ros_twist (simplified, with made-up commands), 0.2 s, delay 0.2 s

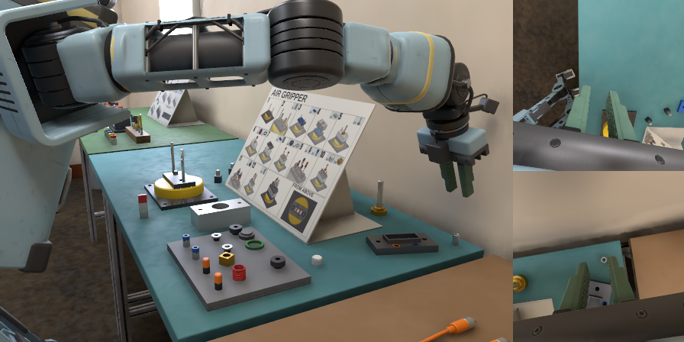R 607 -614 118, 35 -12 -93, -30 -95 0, 25. L 441 360 304, 1 0 -100, 86 -50 0, 22. Base. Camera -224 -891 381, 69 67 -28, 69 -72 -1

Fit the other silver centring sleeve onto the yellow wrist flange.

right_twist: {linear: {x: 0.003, y: -0.004, z: -0.094}, angular: {x: -0.01, y: -0.05, z: 0.00}}
right_gripper: {position: 0.025}
left_twist: {linear: {x: 0.000, y: 0.000, z: 0.000}, angular: {x: 0.00, y: 0.00, z: 0.00}}
left_gripper: {position: 0.022}
cmd_vel: {linear: {x: 0.000, y: 0.000}, angular: {z: 0.00}}
